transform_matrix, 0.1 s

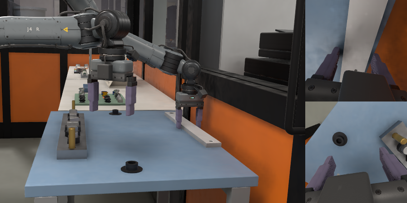R 230 -306 153, 0 0 -100, -83 56 0, 94. L 555 74 14, 1 0 -100, 100 4 1, 67. Base. Camera 144 -1240 333, 20 97 -17, 98 -20 3
right matrix: -0.563 -0.827 0.002 0.230 -0.827 0.563 0.003 -0.306 -0.003 0.000 -1.000 0.153; gripper: 0.094
left matrix: -0.041 0.999 0.005 0.555 0.999 0.041 0.005 0.074 0.005 0.005 -1.000 0.014; gripper: 0.067
base: 0.000 0.000 0.000

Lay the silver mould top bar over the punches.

left matrix: -0.041 0.999 0.005 0.555 0.999 0.041 0.005 0.074 0.005 0.005 -1.000 0.013; gripper: 0.039
